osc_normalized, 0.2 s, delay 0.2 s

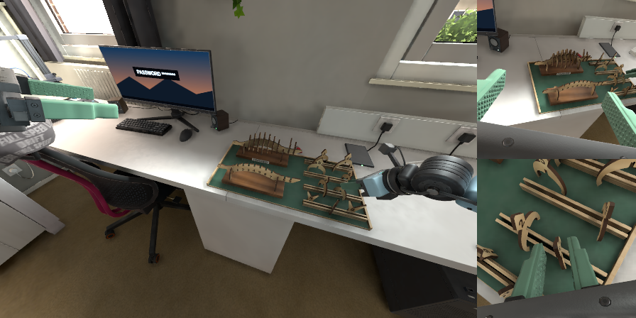R 551 -396 777, 59 20 -78, 31 -95 0, 26. L 519 210 1083, 66 -66 -37, -71 -71 0, 110. Base. Camera 238 -7 1181, 76 -6 -65, -8 -100 0

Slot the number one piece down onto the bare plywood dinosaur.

[-0.001, 0.001, -0.006, 0.000, 0.000, 0.000, 0.53, 0.000, 0.000, 0.000, 0.000, 0.000, 0.000, -1.00, 0.000, 0.000, 0.000]
